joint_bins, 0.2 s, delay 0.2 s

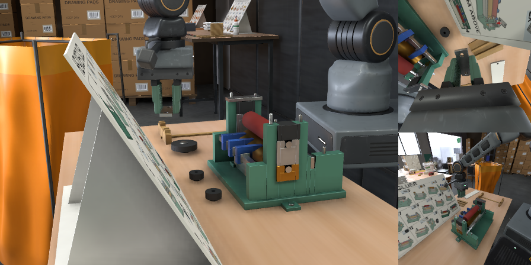R joints -27 32 92 0 57 -57, 501 227 130, 0 0 -100, 100 -9 0, 21. Torso joints 462. Base. Camera 490 1069 297, -5 -97 -25, -100 6 -3

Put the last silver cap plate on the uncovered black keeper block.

109 116 135 127 131 205 27 128 128 128 128
